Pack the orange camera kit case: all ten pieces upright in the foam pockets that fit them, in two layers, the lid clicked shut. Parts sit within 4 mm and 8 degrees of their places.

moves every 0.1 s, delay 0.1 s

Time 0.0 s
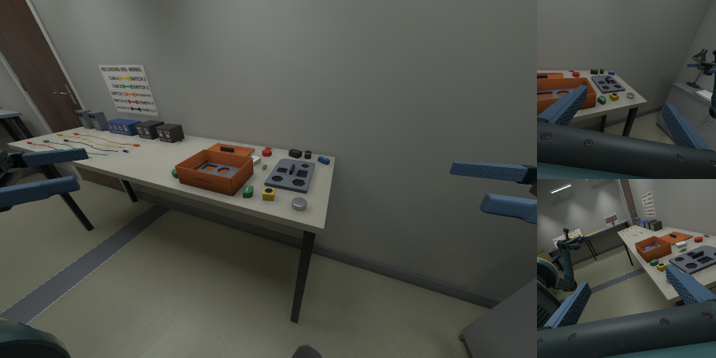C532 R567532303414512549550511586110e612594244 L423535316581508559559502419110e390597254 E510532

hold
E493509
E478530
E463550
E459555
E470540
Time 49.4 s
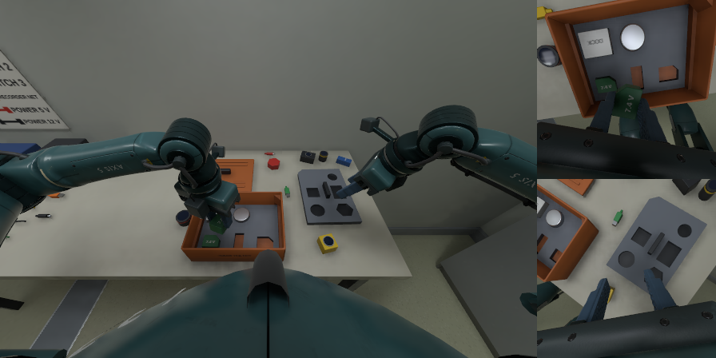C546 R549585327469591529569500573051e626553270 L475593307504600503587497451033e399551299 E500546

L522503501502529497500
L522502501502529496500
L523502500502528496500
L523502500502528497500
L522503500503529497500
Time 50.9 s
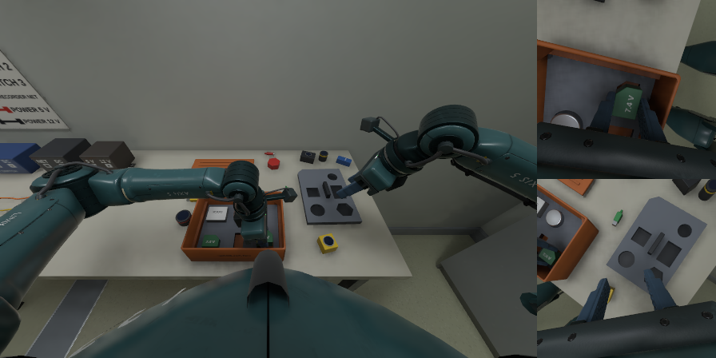C546 R549585327469590529569500573051e626553270 L498613306518598500499500400033e412563303 E500546

hold
hold
L500501500500501500500
L501503499501501501500
L501504499
L501504499
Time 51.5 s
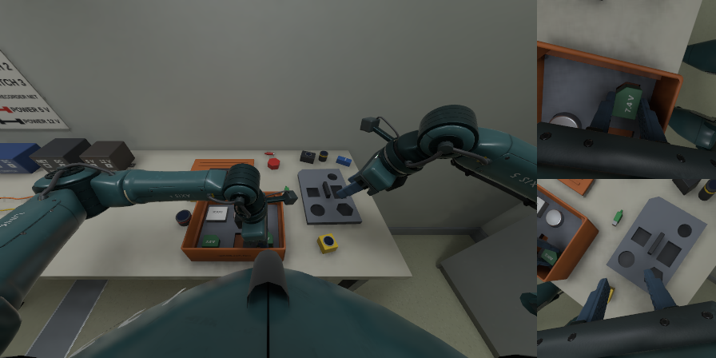C546 R549585327469590529569500573051e626553270 L498614306517599501498501400033e413563303 E500546

L500505500
L500505500
L500505500
L500505500
L500505500
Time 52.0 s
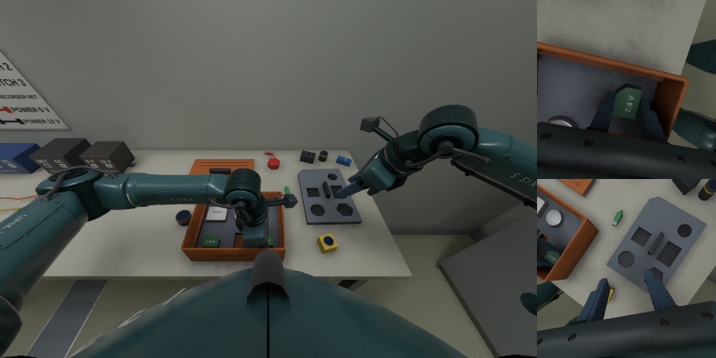C546 R549585327469590529569500573051e626553270 L499617306517599501498501400033e413564303 E500546

L499505500
L499504500
hold
L500501500
hold
hold
L500500500
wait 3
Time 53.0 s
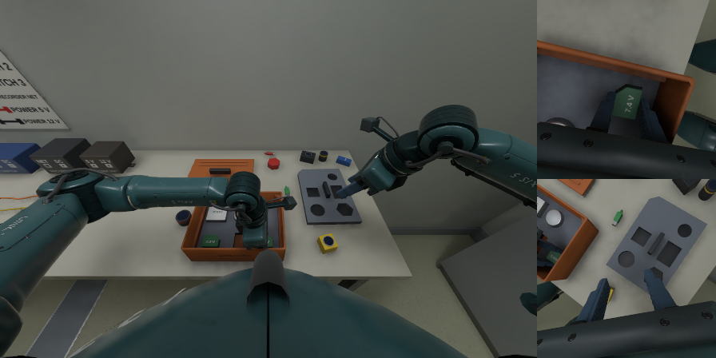C546 R549585327469590529569500573051e626553270 L498618306517599501498501400033e413565302 E500546

R507500507499500499495 L500500500500500500514
R515501516498499498500 L500498500500500500510
R523502525498498497500 L500490500
R529502531497497496500 L498480501
R534501537496497496500 L485474508500496499500
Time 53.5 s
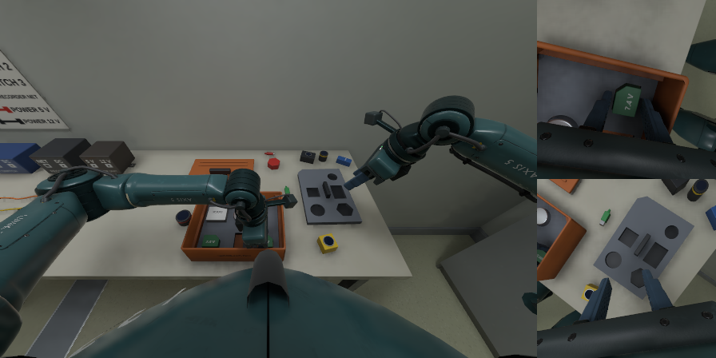C546 R559585337472593525567500575046e625553272 L498614306517599501498501400043e412563303 E500546

R538501541496497495500 L470473515501491498500
R538502542496496494500 L458476520502487497500
R538502542496496494500 L452481523503486497500
R539501541496497495500 L448483524503485497500
R538501541497497495500 L447484525502485496500
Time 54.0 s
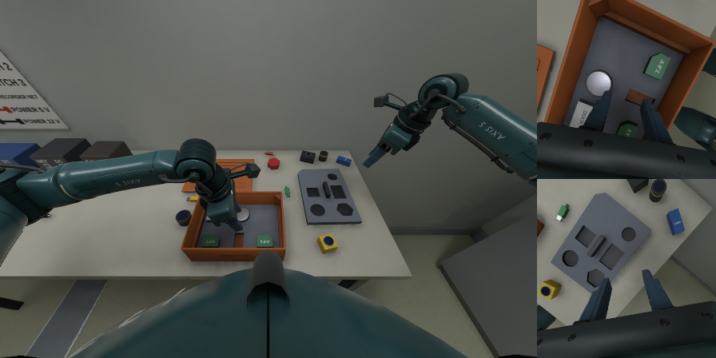C546 R580586360479596515561501579046e617552284 L475601317521597510522505403043e390555291 E500546

R534502537497497495500 L447485525502485495500
R529503532497497495500 L447485525502485495500
R519506523498498496500 L447484525502485495500
R510508513 L447484525502485495500
R504506506 L447484525502485495500
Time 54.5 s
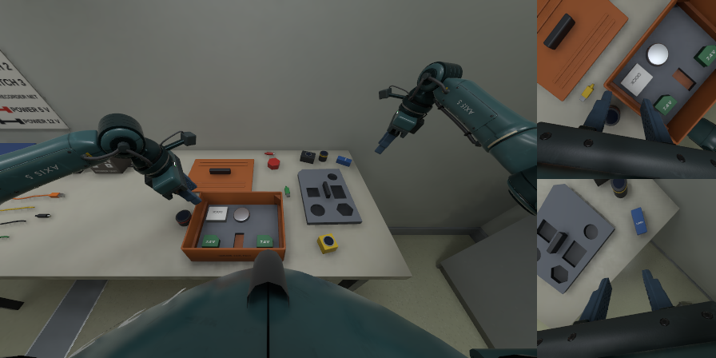C546 R593589374484598510558502582046e607549295 L446593331526594520549504413043e374548270 E500546

L448484524502485494500
L453486522502486495500
L458488520502488495500
L469491514501492496500
L479493510500495498500
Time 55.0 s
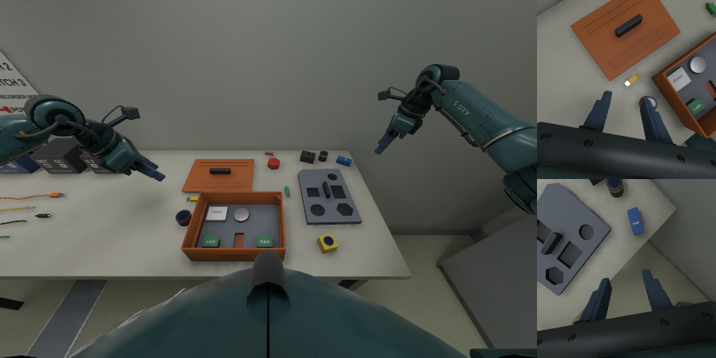C546 R593589374484598510558501582046e607549296 L422586342530591528568500427043e369544260 E500546

L489496506500497499500
hold
hold
hold
B504502500
B515508500
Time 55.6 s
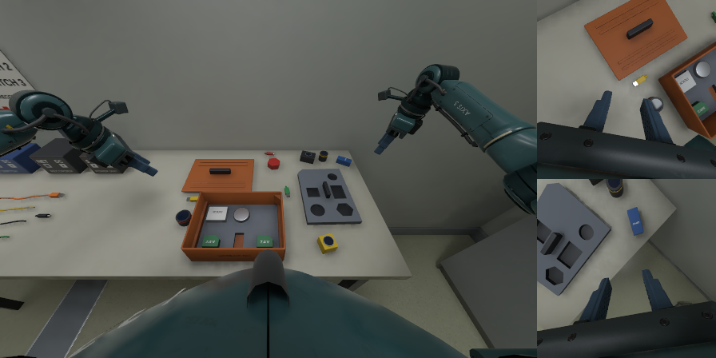C546 R593589375484598510558501582046e607549296 L419585343530591529570500428043e369544260 E500546

R500501501 B528516500
B536522500
L499502501 B537522500
B529517500
B515508500
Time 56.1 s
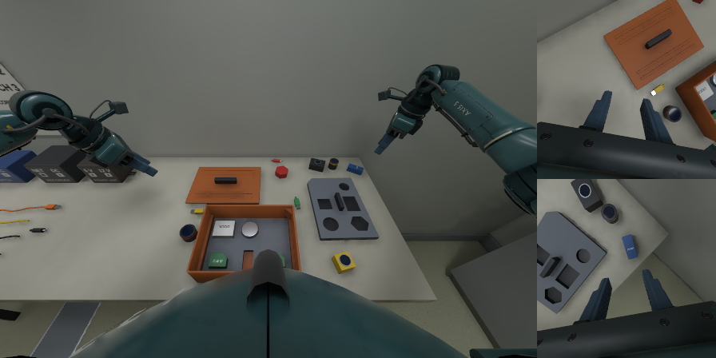C546 R593589374485598510558501582046e607549296 L419585343531591529570499428043e369544260 E500546

hold
hold
hold
hold
hold
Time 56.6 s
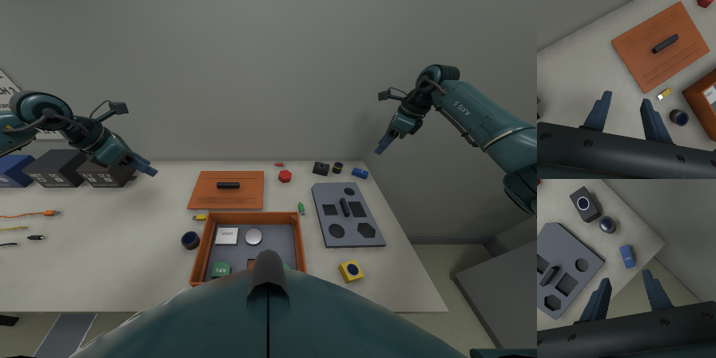C546 R593589374484598510558501582046e607549296 L419585343530591529570500428043e369544259 E500546

hold
R499508501500499500500
R498518502500498500500
R496528502500498500500
R495534502500497500500
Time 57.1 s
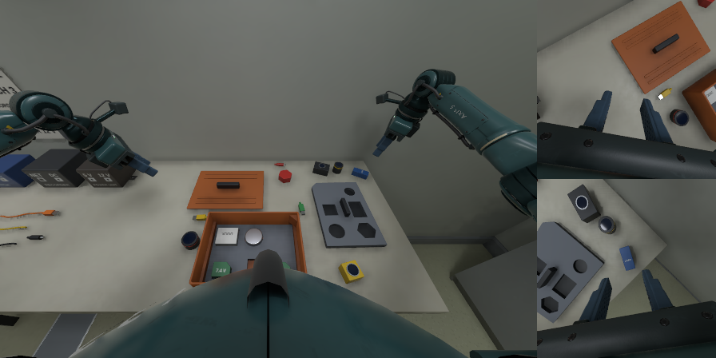C546 R593595375484598510556501583046e606552296 L419585343530591529570500428043e369544259 E500546

R495538503500496500500
R496538504500496500500
R495534503
R496528503
R496522502
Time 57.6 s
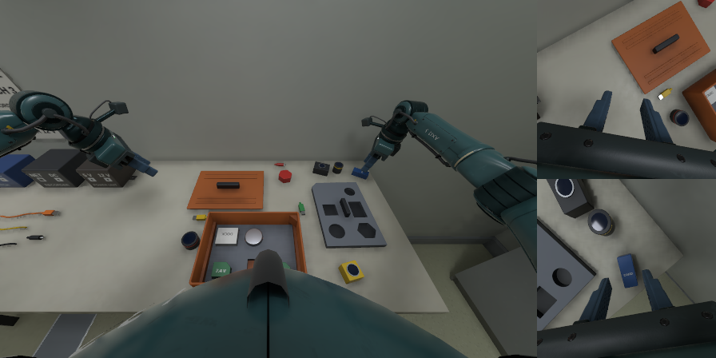C546 R590614377484598509552501585046e601559297 L419585343530591529570500428043e369544259 E500546

R497516502
R499509501500499500500
hold
hold
hold
